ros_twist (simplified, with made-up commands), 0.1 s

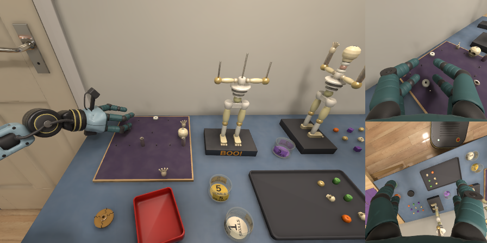R 381 -280 298, 0 0 -100, 0 100 0, 112, tips 19 -66 131, 19 66 131, -19 66 131, -19 -66 131. L 515 369 58, 83 -38 -41, -42 -91 0, 26, tips 19 21 131, 19 -21 131, -19 -21 131, -19 21 131. Base. Head 20 37. Camera 134 30 402, 75 27 -61, 34 -94 0

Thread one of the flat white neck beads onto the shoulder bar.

right_twist: {linear: {x: 0.000, y: 0.000, z: 0.000}, angular: {x: 0.00, y: 0.00, z: 0.00}}
right_gripper: {position: 0.112}
right_thumb: {thumb_x: 0.000, thumb_y: 0.000, thumb_z: 0.000}
right_index: {index_x: 0.000, index_y: 0.000, index_z: 0.000}
right_middle: {middle_x: 0.000, middle_y: 0.000, middle_z: 0.000}
right_ring: {ring_x: 0.000, ring_y: 0.000, ring_z: 0.000}
left_twist: {linear: {x: -0.002, y: 0.005, z: -0.074}, angular: {x: 0.00, y: 0.00, z: 0.00}}
left_gripper: {position: 0.026}
left_thumb: {thumb_x: 0.000, thumb_y: 0.000, thumb_z: 0.000}
left_index: {index_x: 0.000, index_y: 0.000, index_z: 0.000}
left_middle: {middle_x: 0.000, middle_y: 0.000, middle_z: 0.000}
left_ring: {ring_x: 0.000, ring_y: 0.000, ring_z: 0.000}
cmd_vel: {linear: {x: 0.000, y: 0.000}, angular: {z: 0.00}}
head: {pan: 0.00, tilt: 0.00}
